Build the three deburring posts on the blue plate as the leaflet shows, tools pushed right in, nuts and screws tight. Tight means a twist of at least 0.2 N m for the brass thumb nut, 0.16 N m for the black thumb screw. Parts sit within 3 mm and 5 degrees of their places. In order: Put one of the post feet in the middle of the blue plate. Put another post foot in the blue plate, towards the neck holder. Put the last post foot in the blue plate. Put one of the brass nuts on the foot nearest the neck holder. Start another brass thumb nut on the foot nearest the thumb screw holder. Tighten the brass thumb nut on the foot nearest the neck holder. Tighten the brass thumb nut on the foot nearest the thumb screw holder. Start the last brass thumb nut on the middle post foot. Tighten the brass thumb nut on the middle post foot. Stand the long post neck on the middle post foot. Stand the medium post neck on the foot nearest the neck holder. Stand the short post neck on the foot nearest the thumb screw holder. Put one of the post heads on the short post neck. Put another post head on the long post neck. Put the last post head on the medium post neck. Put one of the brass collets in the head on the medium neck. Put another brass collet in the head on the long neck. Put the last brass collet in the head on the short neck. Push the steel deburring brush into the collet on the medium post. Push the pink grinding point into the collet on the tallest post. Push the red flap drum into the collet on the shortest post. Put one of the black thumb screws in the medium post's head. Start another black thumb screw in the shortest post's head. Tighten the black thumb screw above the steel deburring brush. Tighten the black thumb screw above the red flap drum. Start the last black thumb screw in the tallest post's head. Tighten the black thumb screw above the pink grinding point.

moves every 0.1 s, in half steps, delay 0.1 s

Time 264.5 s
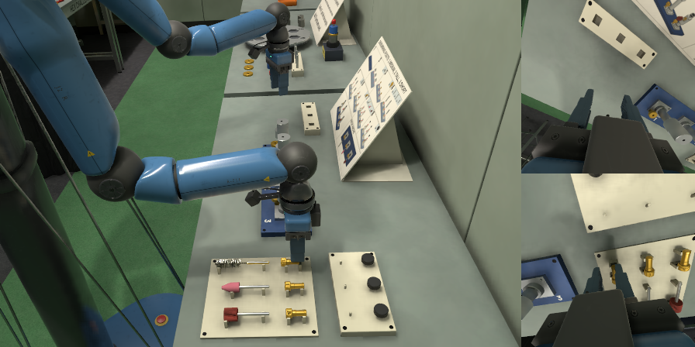C534 R502663416500600500498500400026e423600407 L505639576500600500537500407052e435582537

R462518488500498500500
R483522496
R496516498500500500500
hold
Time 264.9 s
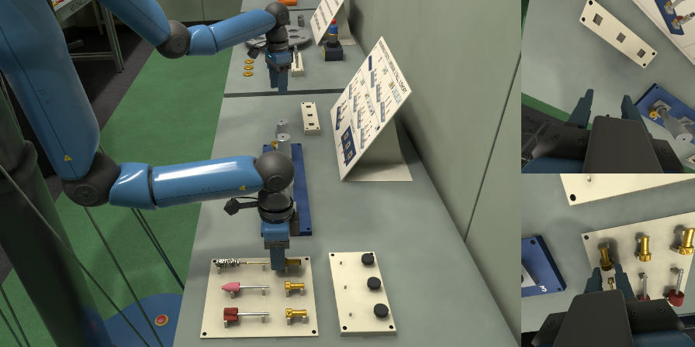C534 R497666415500600500499500400026e418600406 L505639576500600500537500407052e435582537

hold
hold
hold
R500498502500500500474
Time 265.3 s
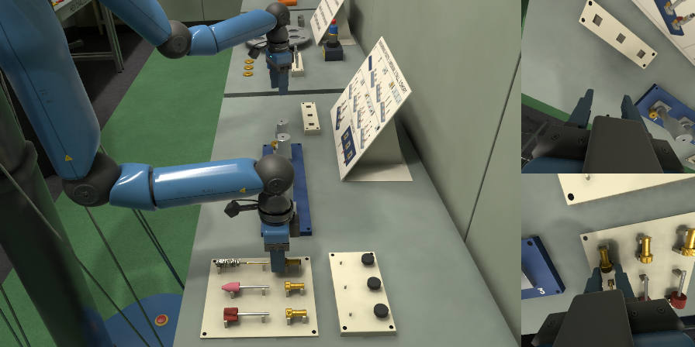C534 R497667415500600500498500400026e418600406 L505639576500600500537500407052e435582537

hold
R500500502
R500498502
R498486502
